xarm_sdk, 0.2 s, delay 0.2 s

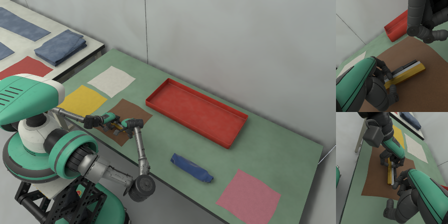R 396 -140 76, 0 0 -100, 39 92 0, 15, tips 17 26 106, 17 68 108, 6 44 74, -10 40 66, -21 39 59. L 434 -1 11, 25 -9 -96, -97 -2 -25, 5, tips 17 -32 107, 19 -59 108, 6 -45 62, -10 -43 55, -22 -42 51. Base. Camera -198 -805 1274, 55 36 -76, 58 -82 3
right.set_servo_cartesian([395.7, -140.0, 76.0, -179.8, 0.2, 157.0])
right.set_gripper_position(129)
right.move_thumb(17.2, 26.0, 106.2)
right.move_index(17.1, 67.6, 108.2)
right.move_middle(6.4, 43.5, 74.0)
right.move_ring(-9.6, 40.4, 65.9)
right.move_little(-21.1, 38.9, 59.3)
left.set_servo_cartesian([433.8, -0.8, 10.8, -165.3, -5.5, -90.1])
left.set_gripper_position(43)
left.move_thumb(16.9, -32.1, 107.2)
left.move_index(18.5, -59.0, 108.4)
left.move_middle(6.4, -44.7, 62.3)
left.move_ring(-10.0, -43.1, 55.5)
left.move_little(-22.1, -41.7, 50.6)
base.move(0.0, 0.0, 0.0)

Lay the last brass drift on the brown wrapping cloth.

right.set_servo_cartesian([395.7, -140.1, 76.0, -179.8, 0.2, 157.0])
right.move_thumb(17.1, 25.9, 106.2)
right.move_index(17.2, 66.7, 108.0)
right.move_middle(6.4, 43.6, 74.1)
right.move_ring(-9.7, 40.6, 65.8)
right.move_little(-20.9, 38.9, 59.3)
left.set_servo_cartesian([433.9, -1.1, 11.2, -165.3, -5.5, -90.1])
left.set_gripper_position(95)
left.move_thumb(16.8, -28.1, 107.4)
left.move_index(17.3, -64.6, 108.3)
left.move_middle(6.4, -44.7, 63.3)
left.move_ring(-10.0, -42.1, 56.5)
left.move_little(-21.6, -41.7, 51.0)
base.move(-0.1, -0.2, 0.0)
